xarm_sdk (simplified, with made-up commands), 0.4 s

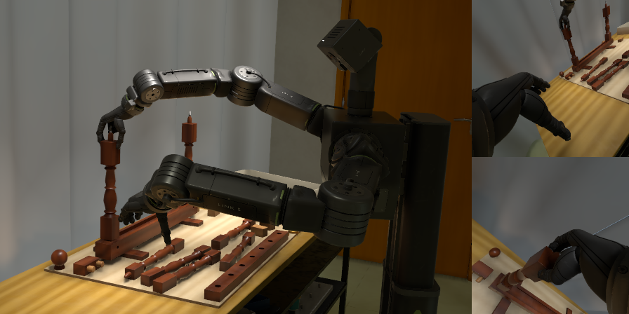R 707 -146 349, 7 -3 -100, 95 -30 8, 33, tips 13 15 104, 19 61 105, 4 61 105, -9 36 47, -18 35 43. L 491 362 276, 0 -40 -92, -77 58 -25, 81, tips 13 10 103, 18 -89 104, 3 -90 105, -11 -90 102, -24 -88 86. Base. Camera 261 1556 658, 6 -98 -19, -100 -6 4
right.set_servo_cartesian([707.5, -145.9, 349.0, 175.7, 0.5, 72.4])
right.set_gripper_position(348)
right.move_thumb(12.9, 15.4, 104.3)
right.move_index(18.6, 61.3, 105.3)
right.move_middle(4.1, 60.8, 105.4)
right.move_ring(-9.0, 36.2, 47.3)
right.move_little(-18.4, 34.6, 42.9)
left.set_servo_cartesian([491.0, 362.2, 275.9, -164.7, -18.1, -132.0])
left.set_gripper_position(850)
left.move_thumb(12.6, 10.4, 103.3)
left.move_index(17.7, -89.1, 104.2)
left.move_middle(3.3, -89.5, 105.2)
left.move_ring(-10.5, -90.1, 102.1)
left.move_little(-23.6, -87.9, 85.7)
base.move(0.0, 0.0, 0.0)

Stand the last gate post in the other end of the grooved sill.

right.set_servo_cartesian([708.9, -146.6, 329.0, 176.3, 0.6, 73.8])
right.set_gripper_position(191)
right.move_thumb(17.9, 57.4, 85.3)
right.move_index(17.6, 38.3, 97.3)
right.move_middle(4.1, 38.8, 95.4)
right.move_ring(-9.1, 36.4, 47.2)
right.move_little(-18.0, 34.7, 42.8)
left.set_servo_cartesian([492.7, 361.8, 275.4, -164.8, -18.2, -132.0])
base.move(0.1, 0.1, 0.0)
